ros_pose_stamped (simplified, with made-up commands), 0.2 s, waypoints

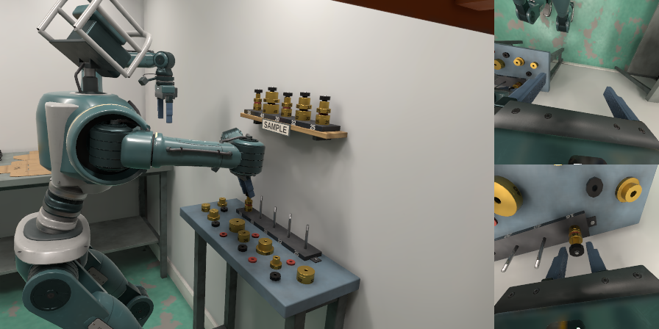R 523 0 85, 35 0 -94, 0 100 0, 36. L 303 286 313, 0 0 -100, 0 100 0, 110. Base. Camera -48 -1029 494, 46 85 -25, 88 -47 6
right_pose: {position: {x: 0.5233, y: -0.0004, z: 0.0852}, orientation: {x: -0.002, y: 0.984, z: 0.001, w: 0.176}}
right_gripper: {position: 0.0358}
left_pose: {position: {x: 0.3026, y: 0.2862, z: 0.3127}, orientation: {x: 0.000, y: 1.000, z: 0.000, w: 0.000}}
left_gripper: {position: 0.1100}
base: {forward: 0.0000, left: 0.0000, turn_left: 0.000}

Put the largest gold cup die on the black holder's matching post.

right_pose: {position: {x: 0.5091, y: -0.0020, z: 0.0952}, orientation: {x: -0.003, y: 0.984, z: 0.000, w: 0.177}}
right_gripper: {position: 0.0420}
base: {forward: -0.0001, left: 0.0000, turn_left: 0.000}
